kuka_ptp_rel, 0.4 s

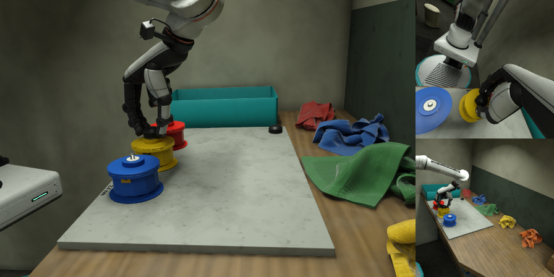R joints -18 26 81 -30 133 163, 489 192 904, -1 -2 -100, -97 25 0, 36, tips 20 36 177, 34 92 178, 9 94 178, -14 60 80, -31 59 72. Torso joints 355. Base. Camera 898 -398 1095, -40 87 -30, 92 40 -5

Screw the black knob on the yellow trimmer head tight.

PTP_REL {A1 -6.89, A2 2.22, A3 -3.41, A4 -22.83, A5 11.45, A6 -32.24}
GRIP(50.6)
SET_thumb({thumb_x 0.7, thumb_y -6.0, thumb_z 0.0})
SET_index({index_x 0.2, index_y 10.1, index_z 0.2})
SET_middle({middle_x 0.0, middle_y 7.8, middle_z 0.2})
SET_ring({ring_x 0.2, ring_y -1.5, ring_z 5.9})
SET_little({little_x 0.7, little_y -2.7, little_z 5.4})
